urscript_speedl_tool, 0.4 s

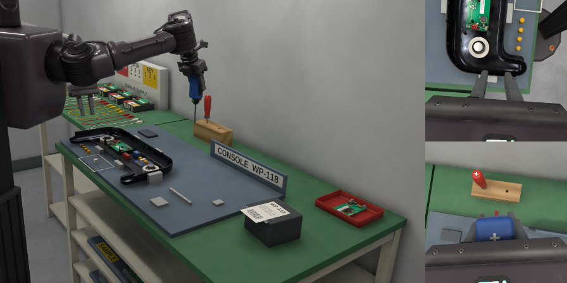R -40 405 1755, 27 91 33, 77 0 -64, 42. L -490 534 1753, 20 94 -27, -80 0 -60, 30. Base. Camera 664, 1 34 94, 100 -4 0

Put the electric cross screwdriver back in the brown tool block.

speedl(in_tool([0.174, 0.080, 0.092, -0.24, 0.00, 0.52]), a=5) # right
rq_move(181) # right
speedl(in_tool([0.000, 0.000, 0.000, 0.00, 0.00, 0.00]), a=5) # left
rq_move(186) # left
set_base([0.000, 0.000, 0.000])
